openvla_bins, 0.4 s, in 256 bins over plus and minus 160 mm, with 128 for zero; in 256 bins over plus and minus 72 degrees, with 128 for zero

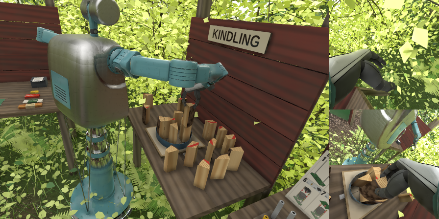R 132 -25 953, -9 88 47, -87 -29 39, 36, tips 15 19 124, 21 69 126, 3 71 126. L -549 -341 1547, -8 88 46, -20 44 -88, 62, tips 15 -8 124, 21 -85 126, 4 -85 126. Base. Camera 1487, 8 -88 -46

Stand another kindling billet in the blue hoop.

125 155 141 128 128 128 57 128 128 128 128 128 128 128 128 128 128 128 128 128 128 128 164 128 128 128 128 128 128 128 128 128 128 128 128
